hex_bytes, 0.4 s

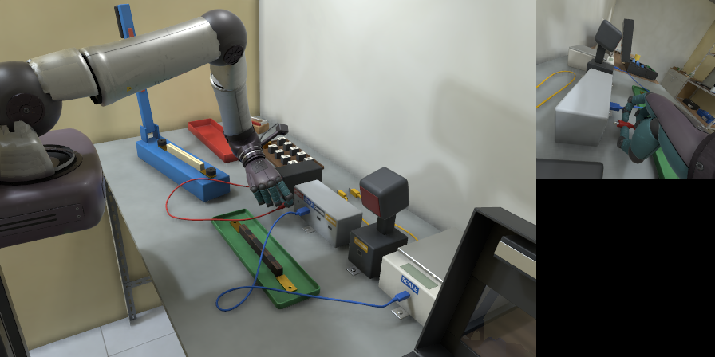R 39 552 914, 39 89 -24, 17 -33 -93, 0, tips 18 35 106, 24 55 107, 7 45 63, -10 44 55, -22 42 51. Base. Camera 583, 0 46 89, 100 0 0

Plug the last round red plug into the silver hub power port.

8107EC80B8B462C8DBFFF800800800801806809800800800800800800800800800800800800
